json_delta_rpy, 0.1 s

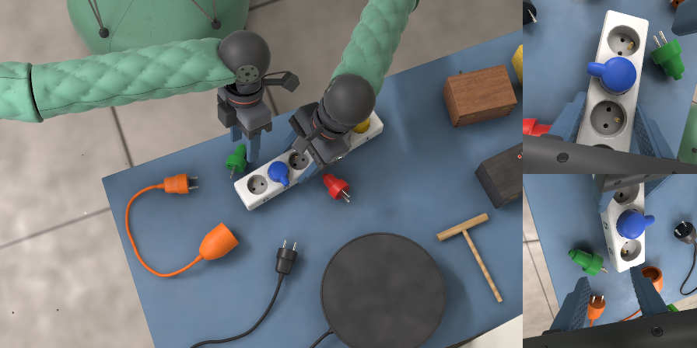R 812 -6 900, 37 -22 -90, 93 18 33, 48. L 862 71 835, 7 -52 -85, -99 -14 0, 54. Camera 1304 -104 2395, -28 7 -96, 39 92 -5

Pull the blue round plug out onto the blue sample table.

{"right": {"position": {"x": 2.5, "y": 2.5, "z": 0.1}, "rotation": {"roll": 2.8, "pitch": -0.3, "yaw": -2.8}}, "left": {"position": {"x": 0.0, "y": -0.1, "z": 0.0}, "grip": 0.40}}
